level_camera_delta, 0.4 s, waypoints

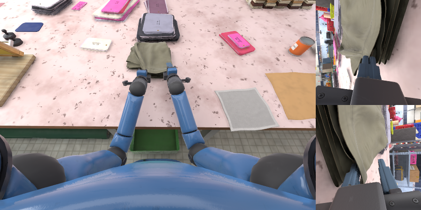R 67 580 597, -11 31 94, -4 -95 31, 40. L -78 583 561, 6 44 89, -3 90 -44, 2. Base. Head 0 60. Camera 651, 0 87 50, 100 0 0

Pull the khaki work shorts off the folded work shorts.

R499506498500500500460 L500500500500500500498 B500500500 E499500
